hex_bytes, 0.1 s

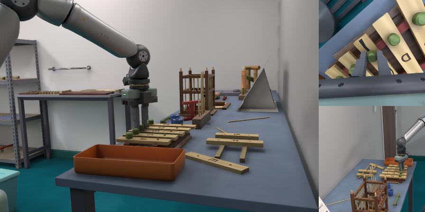R -67 191 943, 0 100 0, 79 0 62, 20. Camera 1072, 0 14 99, 100 3 0

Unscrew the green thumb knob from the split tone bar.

8008008008027FF567FFF
